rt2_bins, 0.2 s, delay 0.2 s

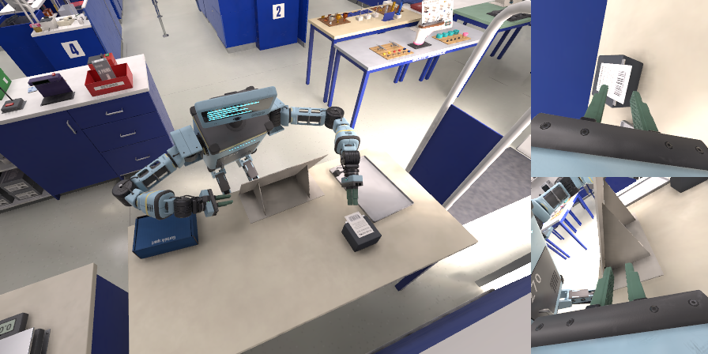R 410 -193 156, 4 92 -40, 96 -14 -23, 20. L 706 287 117, 70 -44 -56, -58 10 -81, 36. Base. Camera 1070 -338 1065, -57 30 -76, 51 86 -5

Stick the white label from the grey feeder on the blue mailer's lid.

0 128 128 128 128 128 128 209 132 125 121 128 128 128 172 128 128 128
